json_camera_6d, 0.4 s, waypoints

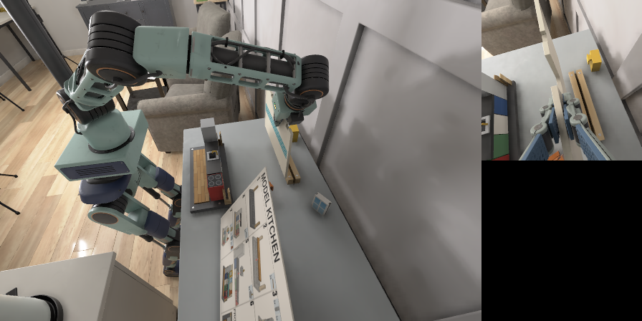R 130 -129 708, -4 12 99, 99 -15 6, 7. Base. Camera 698, -5 -68 -73
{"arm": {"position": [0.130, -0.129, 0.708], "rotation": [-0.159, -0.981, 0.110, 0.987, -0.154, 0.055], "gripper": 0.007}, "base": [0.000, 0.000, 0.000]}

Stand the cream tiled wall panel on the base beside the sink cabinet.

{"arm": {"position": [-0.018, -0.115, 0.682], "rotation": [-0.160, -0.982, 0.101, 0.986, -0.154, 0.070], "gripper": 0.000}, "base": [0.000, 0.000, 0.000]}
